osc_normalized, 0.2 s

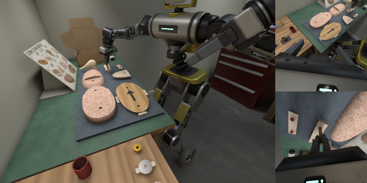R 278 -428 892, 12 -28 -95, 92 39 0, 11. L 311 280 1092, 33 -66 -67, -92 -38 -8, 110. Base. Camera 629 454 1197, -48 -69 -54, -80 60 -6

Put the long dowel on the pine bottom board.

[0.005, 0.001, 0.092, 0.000, 0.000, 0.000, 0.99, 0.000, 0.000, 0.000, 0.000, 0.000, 0.000, -1.00, 0.000, 0.000, 0.000]
